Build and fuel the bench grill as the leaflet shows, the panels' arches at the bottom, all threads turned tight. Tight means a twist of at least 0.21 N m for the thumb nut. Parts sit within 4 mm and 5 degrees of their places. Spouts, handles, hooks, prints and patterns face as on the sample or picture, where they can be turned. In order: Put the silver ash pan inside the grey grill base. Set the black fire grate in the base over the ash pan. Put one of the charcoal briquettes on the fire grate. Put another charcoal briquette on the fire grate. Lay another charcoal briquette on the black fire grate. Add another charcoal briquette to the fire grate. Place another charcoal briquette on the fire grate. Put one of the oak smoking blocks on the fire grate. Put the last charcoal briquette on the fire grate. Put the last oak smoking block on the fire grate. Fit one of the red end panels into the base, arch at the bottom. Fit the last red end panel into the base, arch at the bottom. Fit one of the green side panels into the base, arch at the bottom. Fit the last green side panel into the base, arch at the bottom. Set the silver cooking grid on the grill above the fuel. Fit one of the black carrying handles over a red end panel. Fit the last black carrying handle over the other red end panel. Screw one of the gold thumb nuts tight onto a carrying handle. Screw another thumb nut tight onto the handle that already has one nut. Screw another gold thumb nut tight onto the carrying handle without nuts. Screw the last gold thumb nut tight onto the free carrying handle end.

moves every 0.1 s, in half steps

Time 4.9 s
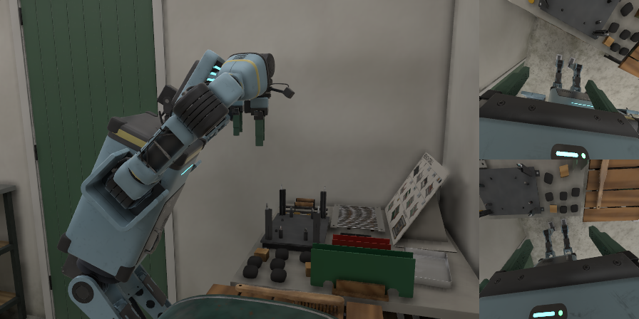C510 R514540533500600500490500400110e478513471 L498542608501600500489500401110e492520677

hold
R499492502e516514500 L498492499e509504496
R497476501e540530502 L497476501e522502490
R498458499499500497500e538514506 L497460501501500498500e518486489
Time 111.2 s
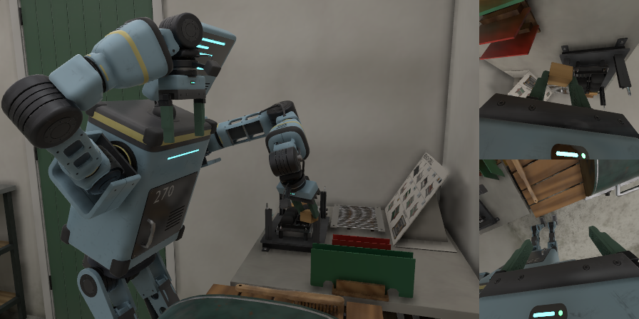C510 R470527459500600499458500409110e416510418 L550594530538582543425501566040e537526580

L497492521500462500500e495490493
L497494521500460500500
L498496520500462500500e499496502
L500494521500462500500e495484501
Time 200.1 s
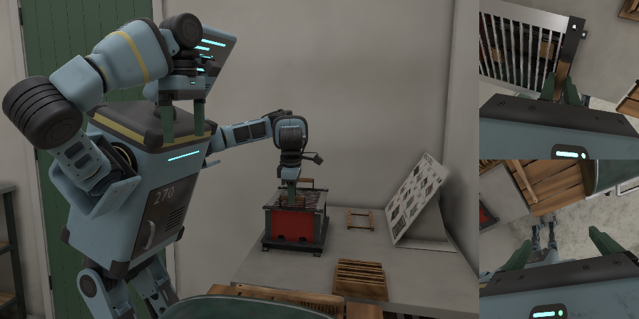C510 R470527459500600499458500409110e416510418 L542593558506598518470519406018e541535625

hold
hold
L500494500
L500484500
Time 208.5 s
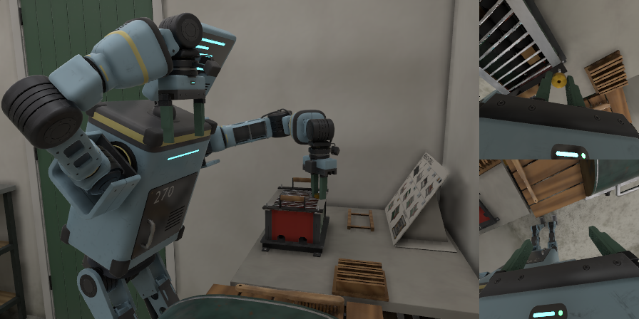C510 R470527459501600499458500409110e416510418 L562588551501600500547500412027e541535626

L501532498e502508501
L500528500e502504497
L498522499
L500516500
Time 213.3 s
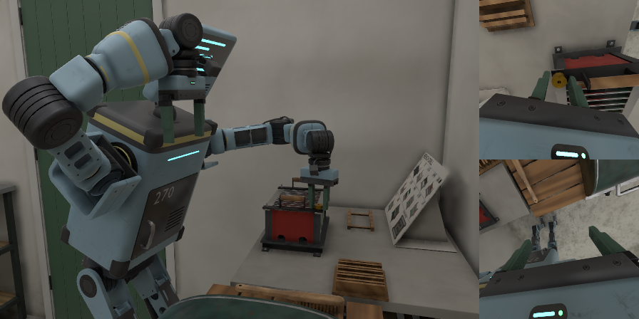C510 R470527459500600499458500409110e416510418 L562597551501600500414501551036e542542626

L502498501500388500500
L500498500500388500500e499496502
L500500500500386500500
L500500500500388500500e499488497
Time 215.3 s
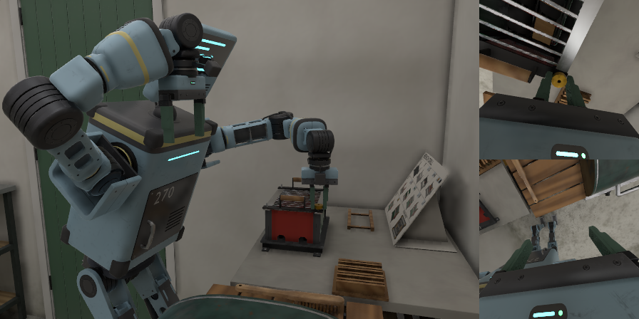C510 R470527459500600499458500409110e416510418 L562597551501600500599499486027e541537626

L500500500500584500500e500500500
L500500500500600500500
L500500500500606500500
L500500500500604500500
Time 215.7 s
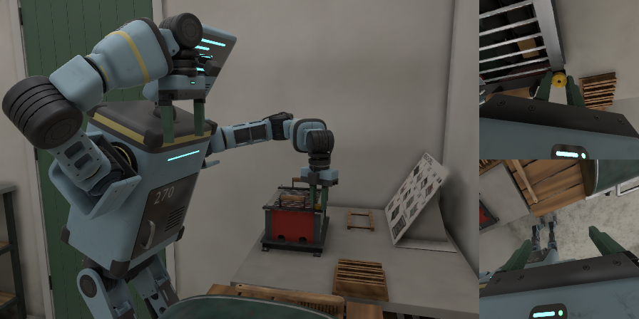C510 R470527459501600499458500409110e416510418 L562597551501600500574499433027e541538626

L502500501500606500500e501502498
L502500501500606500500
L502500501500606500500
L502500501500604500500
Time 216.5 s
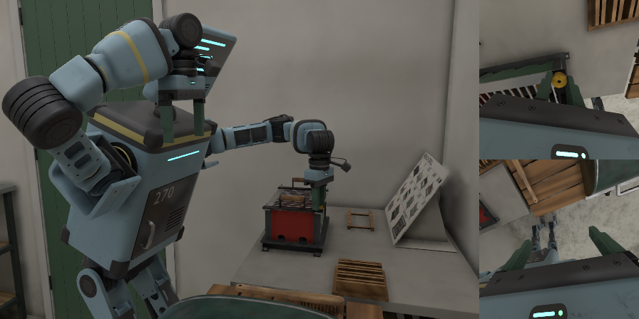C510 R470527459501600499458500409110e416510418 L562597551500600500427500432027e542540626

L501500498500606500500e500500500
L501500498500604500500
L501500498500604500500
L501500498500604500500e501504498
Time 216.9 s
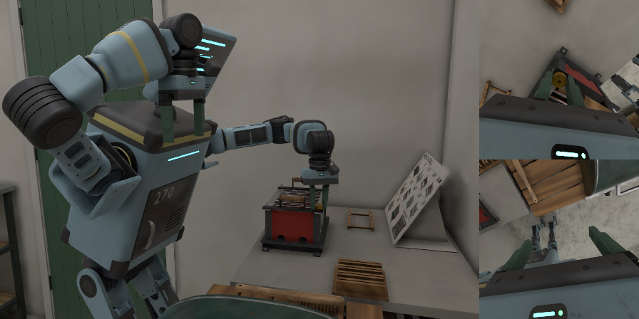C510 R470527459500600499458500409110e416510418 L562597551500600500400500493027e542541626

L501500498500606500500
L501500498500604500500
L500500500500606500500e500502500
L500500500500604500500
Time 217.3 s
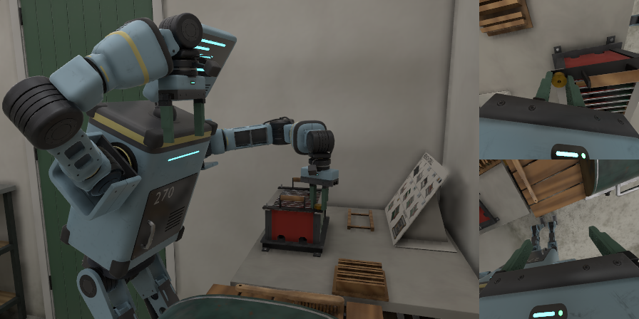C510 R470527459500600499458500409110e416510418 L562597551500600500424500564027e542542626

L500500500500606500500
L500500500500606500500e500502500
L500500500500606500500
L498500499500604500500
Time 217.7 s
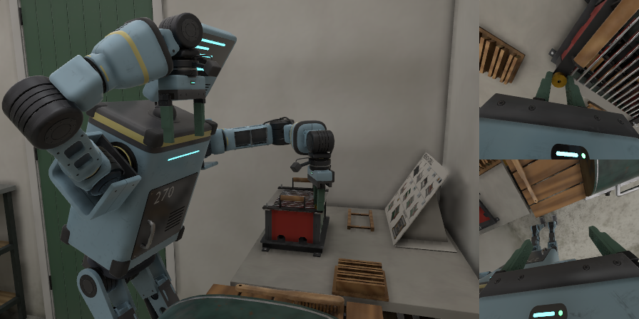C510 R470527459501600499458500409110e416510418 L562597551501600500501500600027e542543626

L498500499500604500500e501502498
L498500499500606500500
L500500500500602500500
L500500500500588500500
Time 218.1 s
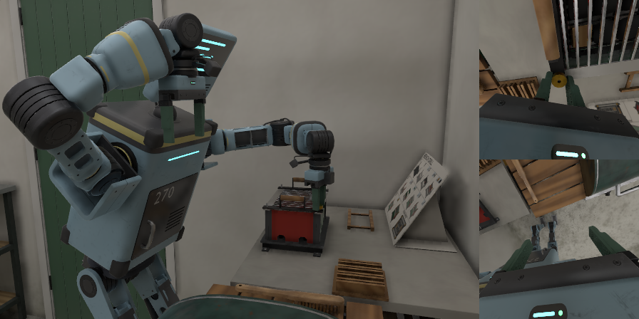C510 R470527459500600499458500409110e416510418 L562597551501600500570500571027e542544626

L500500500500570500500e500498500
L500500500500540500500
L500500500500514500500
hold
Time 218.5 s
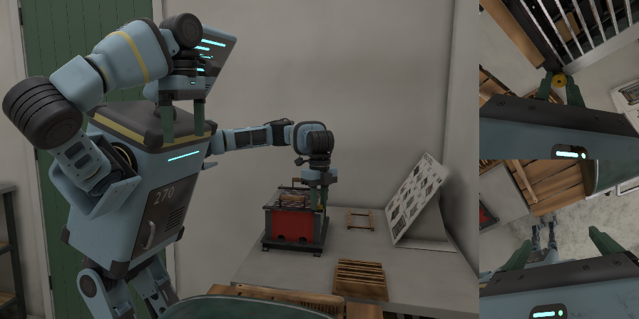C510 R470527459500600499458500409110e416510418 L562597551501600500590500545027e542544626

hold
L500500500500484500510
L500500500500464500509
L500500500500432500500
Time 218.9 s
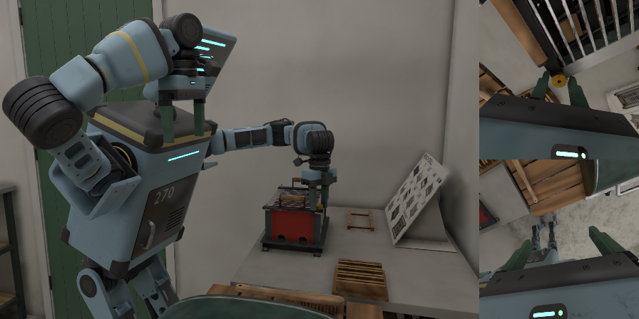C510 R470527459501600499458500409110e416510418 L562597551501600500586500552037e542544626

L500500500500404500500e499494502
L500500500500390500500
L500500500500388500500
L500500500500388500500e499494502
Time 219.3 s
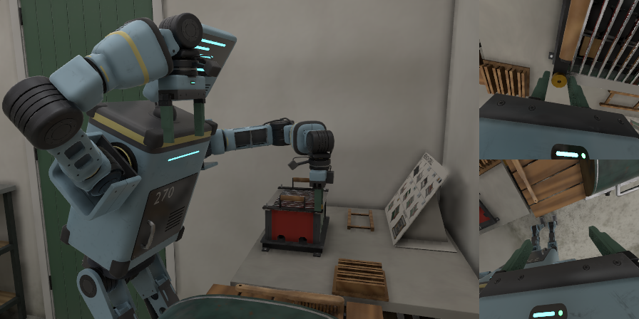C510 R470527459501600499458500409110e416510418 L562597551501600500522500598036e542544626

L500500500500388500500
L500498500500386500500
L500500500500388500500e499494502
L501500498500388500500
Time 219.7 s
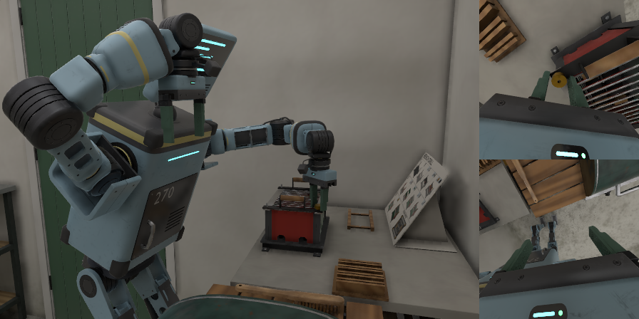C510 R470527459500600499458500409110e416510418 L562597551501600500443501582036e542542626

L500500500500388500500
L500500500500386500500e499496502
L502500501500386500500
L500500500500388500500e499490497
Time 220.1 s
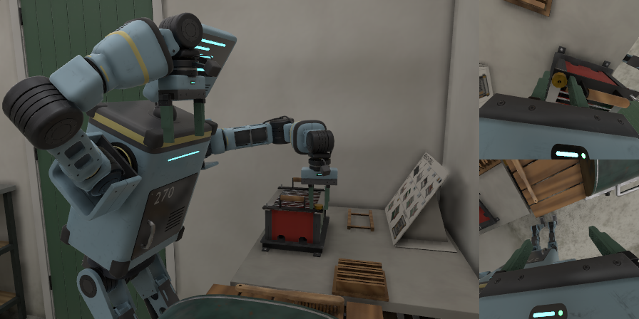C510 R470527459501600499458500409110e416510418 L562597551501600500401501514036e542542626

L500500500499386502500
L500498500500386500500
L499502502500388500500e499494502
L500500500500388500500
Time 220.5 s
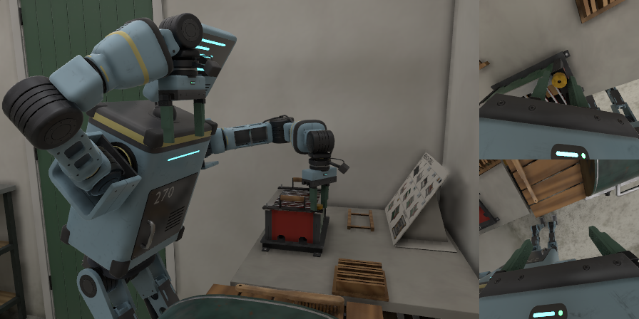C510 R470527459500600499458500409110e416510418 L562597551501600500423501436036e542540626

L500500500500386500500
L500500500500386500500e499494502
L500500500500388500500
L500498500500388500500
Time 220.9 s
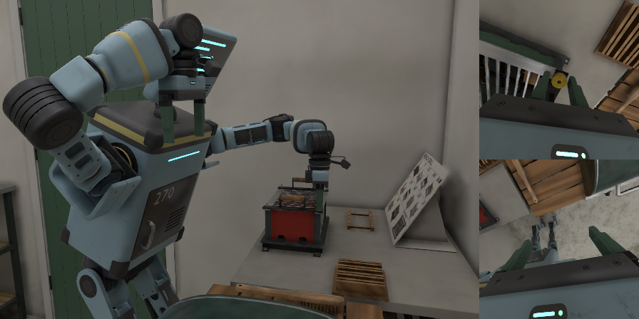C510 R470527459500600499458500409110e416510418 L562597551501600500486500401036e542539626

L500500500500388500500e498488499
L499502502500388500500
L500500500500388500500
L498500499500388500500
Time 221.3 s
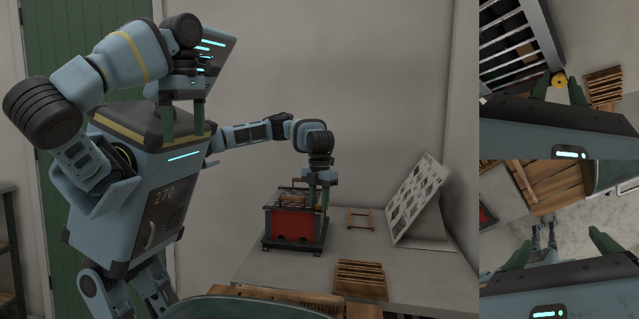C510 R470527459501600499458500409110e416510418 L562597551500600500571500430036e541538626

L498498499500392500500e499492497
L500500500500418500500
L500500500500448500464
hold
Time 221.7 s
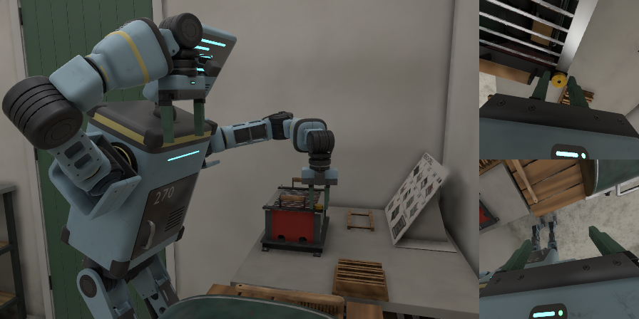C510 R470527459501600499458500409110e416510418 L562597551500600500598500480035e541537626

L500500500498504499500
L500500500498544499500
L500500500500582500500e500500500
L500500500500602500500
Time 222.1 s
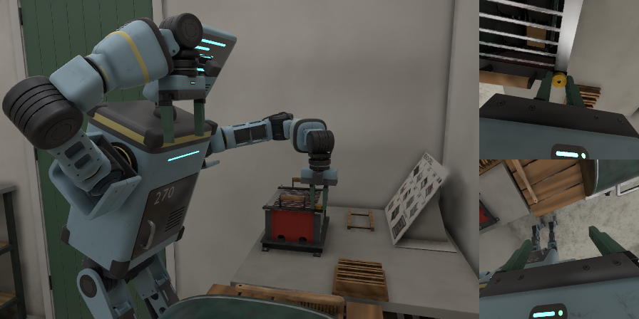C510 R470527459500600499458500409110e416510418 L562597551500600500590500456026e541537626

L500500500500606500500
L500500500500606500500
L500500500500604500500e500502500
L500500500500604500500
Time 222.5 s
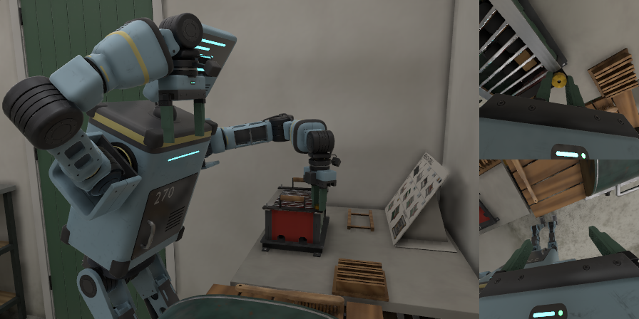C510 R470527459500600499458500409110e416510418 L562597551500600500542500409026e541539626

L500500500500606500500
L500500500500604500500e501506503
L500500500500604500500
L500500500500606500500e500502500
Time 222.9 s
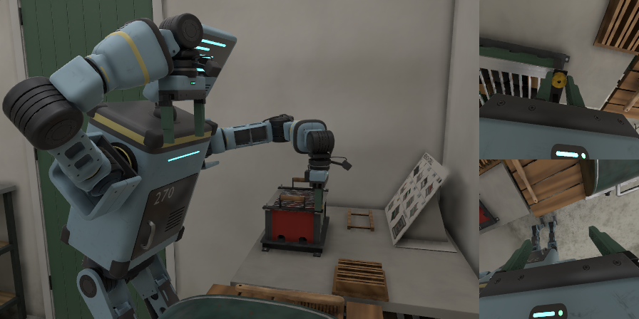C510 R470528459500600499458500409110e416510418 L562597551500600500458500409026e542540626

L502500501500606500500
L500500500500604500500
L500500500500606500500e501502498
L500500500500606500500
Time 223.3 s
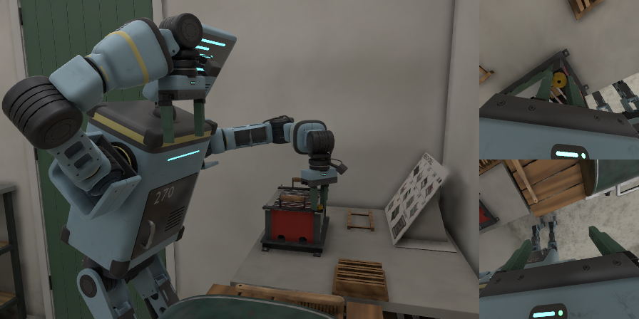C510 R470527459500600499458500409110e416510418 L562597551500600500406500465026e542541626

L500500500500606500500
L500500500500604500500
L500500500500604500500e500500500
L500500500500606500500
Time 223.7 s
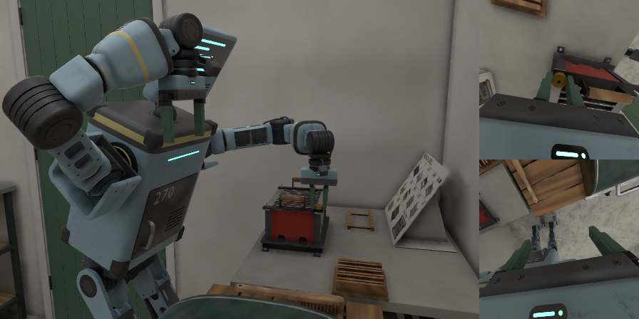C510 R470527459501600499458500409110e416510418 L562597551500600500408500540026e542542626

L500500500500606500500
L500500500500604500500e500502500
L500500500500604500500
L500500500500606500500
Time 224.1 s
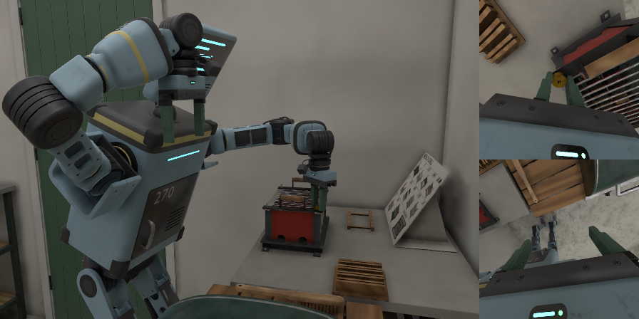C510 R470527459501600499458500409110e416510418 L562597551500600500454500589026e542542626

L500500500500604500500e501502498
L500500500500604500500
L500500500500604500500
L500500500500604500500e500502500
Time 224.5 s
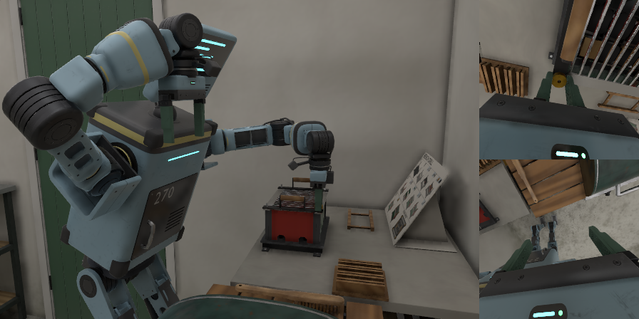C510 R470527459500600499458500409110e416510418 L562597551501600500539500592025e542544626

L500500500500602500500
L500500500500590500500
L500500500500570500500
L500500500500540500500
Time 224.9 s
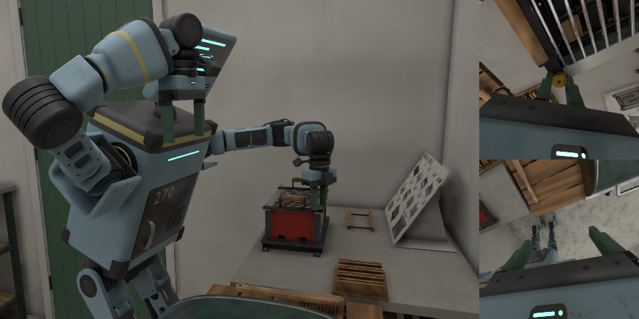C510 R470527459500600499458500409110e416510418 L562597551501600500587499550025e542545626

hold
hold
hold
L500500500500484500511
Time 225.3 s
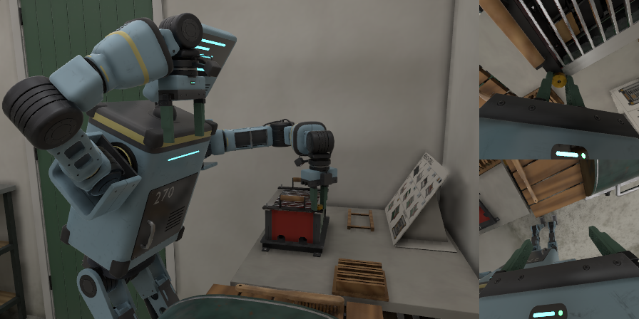C510 R470527459500600499458500409110e416510418 L562597551501600500590499544025e542545626

L500500500500464500500e500492500
L500500500500432500500
L500500500500404500500
L500500500500390500500e499496502
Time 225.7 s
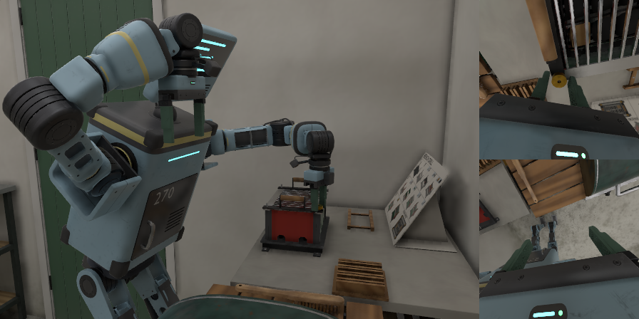C510 R470527459501600499458500409110e416510418 L562597551501600500560500580036e542544626

L500500500500388500500
L501498498500388500500
L501500498500388500500e499496502
L500500500500388500500
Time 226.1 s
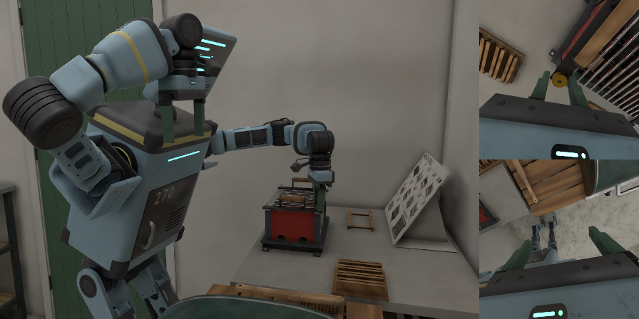C510 R470527459500600499458500409110e416510418 L562597551500600500482500598036e542543626

L500500500500386500500e498490503
L500500500500386500500
L500500500500388500500
L500502500500388500500e499496502
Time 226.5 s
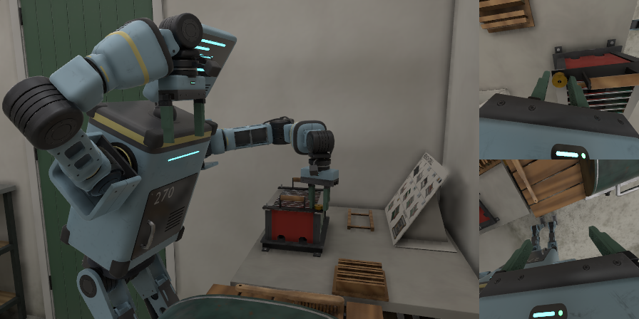C510 R470527459500600499458500409110e416510418 L562597551501600500421501561036e542542626

L500500500500388500500
L500498500500388500500
L500500500500388500500e499494502
L502500501500386500500
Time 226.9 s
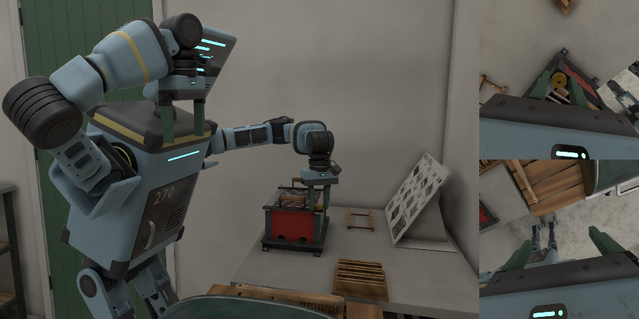C510 R470527459500600499458500409110e416510418 L562597551501600500404501473036e542541626

L500500500500386500500e499490497
L500500500499388502500
L500500500500388500500
L499502502500388500500e499494502
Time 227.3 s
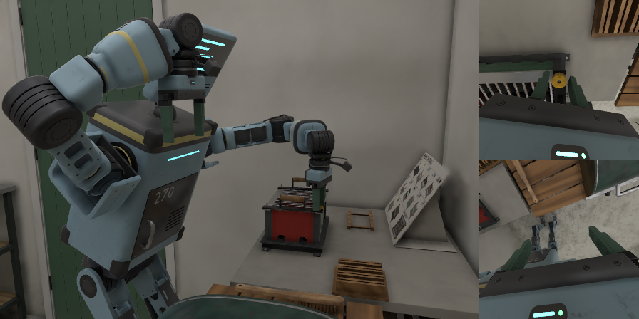C510 R470527459500600499458500409110e416510418 L562597551501600500456500410036e542540626

L499500502500388500500
L500498500500386500500
L500498500500386500500e499492497
L498500499500386500500
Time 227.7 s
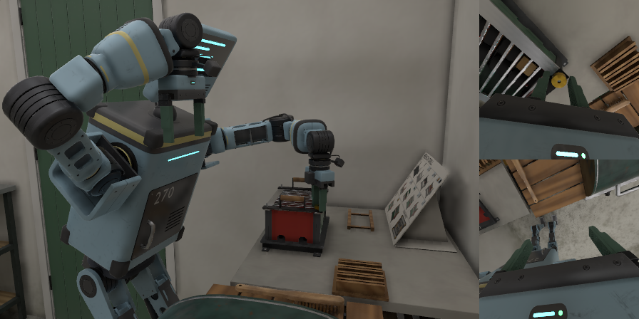C510 R470527459501600499458500409110e416510418 L562597551500600500536500407036e541539626

L500500500500388500500
L500502500500388500500e499494502
L500500500500392500500
L498500499500418500500
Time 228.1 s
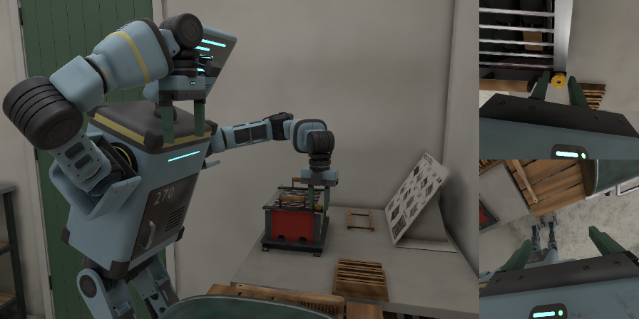C510 R470527459500600499458500409110e416510418 L562597551500600500593500463036e541537626

L498500499500448500464
L500500500500478500500
L500500500500502500500
L500500500500544500500e499498502
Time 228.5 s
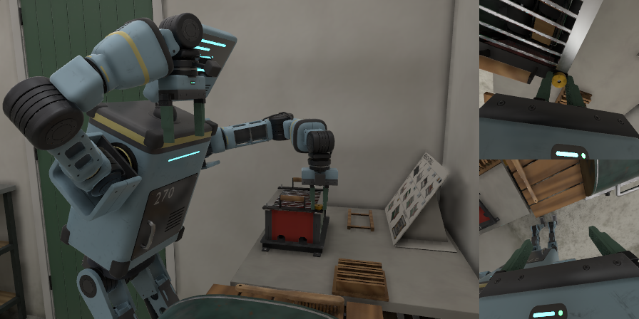C510 R470527459500600499458500409110e416510418 L562597551500600500599500484026e541537626

L500500500500584500500
L500500500500602500500e500502500
L500500500500604500500
L500500500500604500500
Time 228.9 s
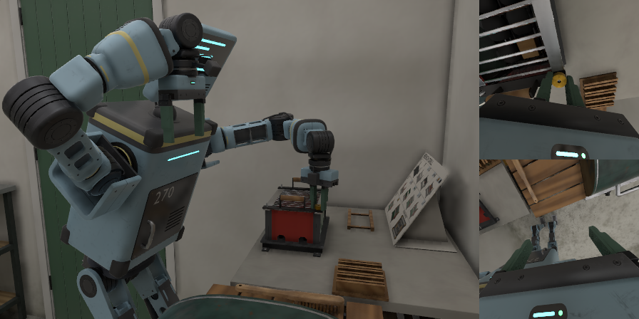C510 R470527459501600499458500409110e416510418 L562597551500600500566500425025e541538626

L502500501500604500500e500504504
L502500501500606500500
L502500501500606500500
L502500501500606500500e500504500
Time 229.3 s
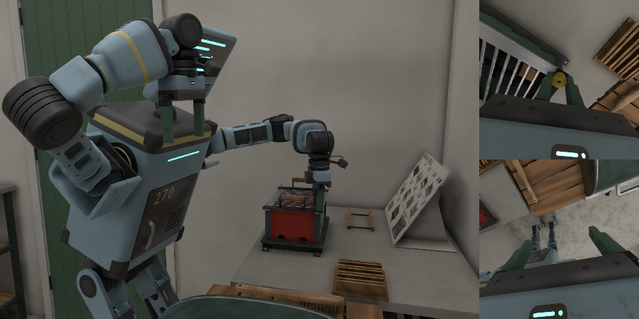C510 R470527459501600499458500409110e416510418 L562597551501600500495500400025e542540626

L502500501500606500500
L502500501500604500500
L502500501500604500500e501500498
L502500501500604500500
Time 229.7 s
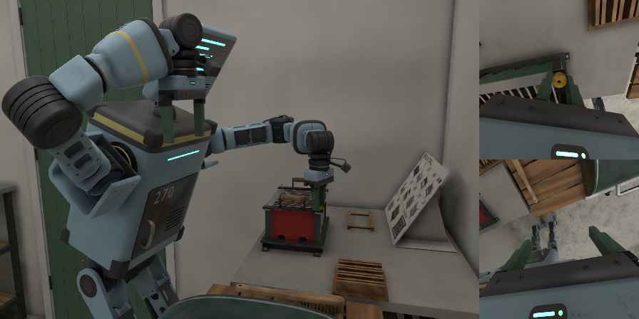C510 R470527459500600499458500409110e416510418 L562597551501600500433500425025e542540626

L501500498500606500500
L501500498500604500500
L501500498500606500500e500502500
L501500498500604500500
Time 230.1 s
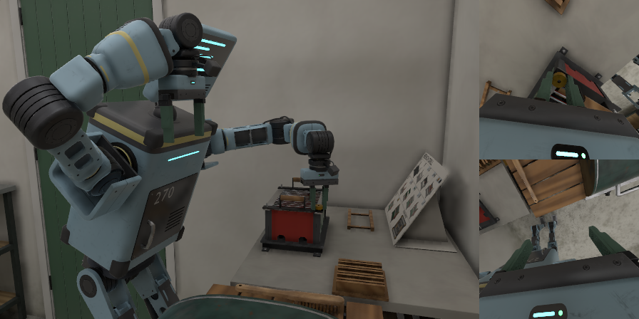C510 R470527459501600499458500409110e416510418 L562597551501600500400501493025e542542626

L501500498500606500500
L501500498500606500500e500502500
L501500498500606500500
L500500500500606500500
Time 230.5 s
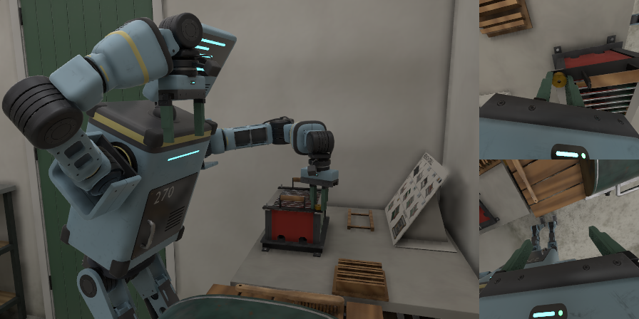C510 R470527459501600499458500409110e416510418 L562597551501600500431501572025e542542626

L500500500500604500500e501502498
L500500500500606500500
L500500500500604500500
L500500500500606500500e501502498
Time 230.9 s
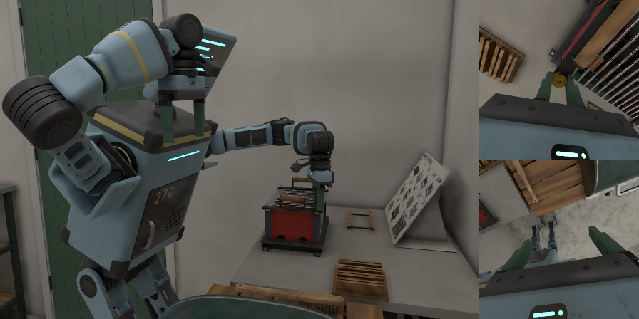C510 R470527459500600499458500409110e416510418 L562597551500600500501500600025e542544626

L500500500500606500500
L500500500500606500500
L500500500500602500500e500502500
L500500500500588500500
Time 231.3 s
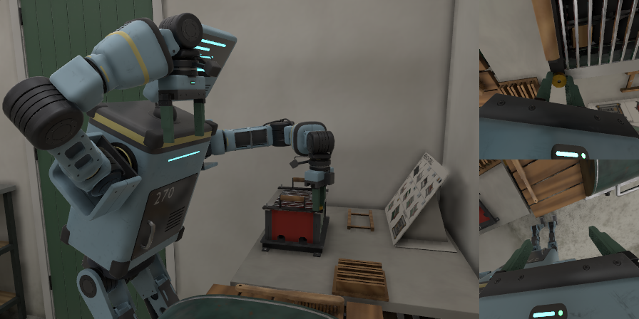C510 R470527459501600499458500409110e416510418 L562597551500600500570500571025e542544626

L500500500500570500500
L500500500500540500500
L500500500500514500500
hold
